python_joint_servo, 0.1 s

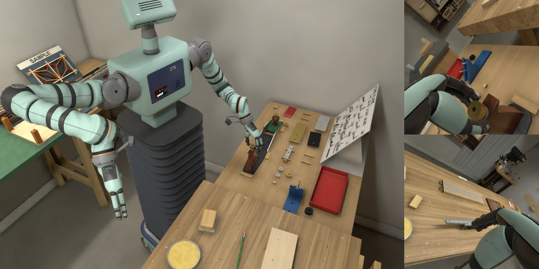R joints 30 114 -28 118 -122 73 -136, 396 -466 420, 0 0 -100, 87 -50 0, 81, tips 13 -10 103, 18 89 104, 3 90 105. L joints -1 31 -22 128 39 -96 64, 356 216 141, -1 -1 -100, -100 2 1, 31, tips 13 -18 105, 20 -61 105, 5 -61 105. Torso joints 432. Base. Camera 946 -677 1081, -55 54 -63, 72 69 -5
right.servo_j([0.522, 1.983, -0.483, 2.055, -2.123, 1.278, -2.382])
right.gripper.move(0.081)
right.move_thumb(0.013, -0.010, 0.103)
right.move_index(0.018, 0.089, 0.104)
right.move_middle(0.003, 0.090, 0.105)
left.servo_j([-0.016, 0.545, -0.382, 2.227, 0.687, -1.684, 1.111])
left.gripper.move(0.031)
left.move_thumb(0.013, -0.018, 0.105)
left.move_index(0.020, -0.061, 0.105)
left.move_middle(0.005, -0.061, 0.105)
torso.move(0.432)
base.move(0.000, 0.000, 0.000)

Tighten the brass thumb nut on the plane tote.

left.servo_j([-0.032, 0.252, -0.369, 2.198, 0.403, -2.016, 1.482])
left.gripper.move(0.023)
left.move_thumb(0.012, -0.024, 0.104)
left.move_index(0.020, -0.057, 0.105)
left.move_middle(0.005, -0.057, 0.105)
